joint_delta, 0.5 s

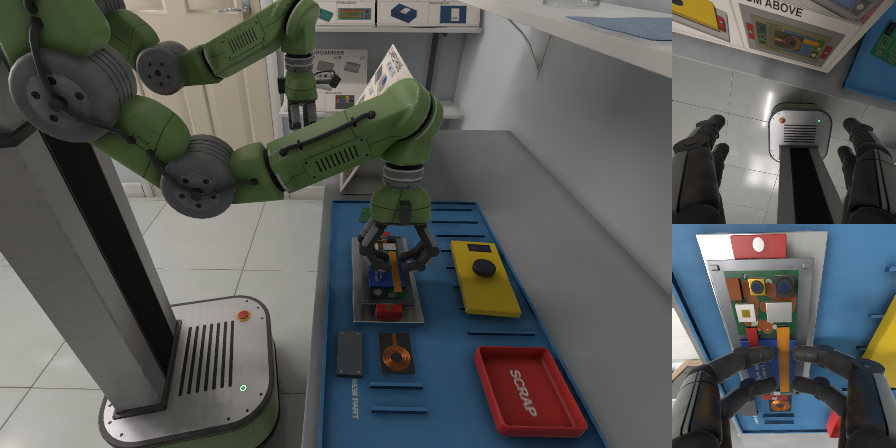R joints 4 -2 33 81 107 148 123, 475 -276 44, -5 -21 -98, 98 -21 0, 16, tips 18 -16 131, 18 16 130, -18 16 131, -18 -15 130. L joints -15 -44 81 80 111 158 -144, 372 122 125, 0 0 -100, 0 -100 0, 126, tips 18 74 147, 18 -74 147, -18 -74 147, -18 74 147. Torso joints 662. Base. Camera 288 -692 465, 16 79 -59, 98 -20 0

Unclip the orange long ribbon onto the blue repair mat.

R500503493502507492508490t500505500i500495500m500495500r500505500 L500500500500500500500500 B500500500
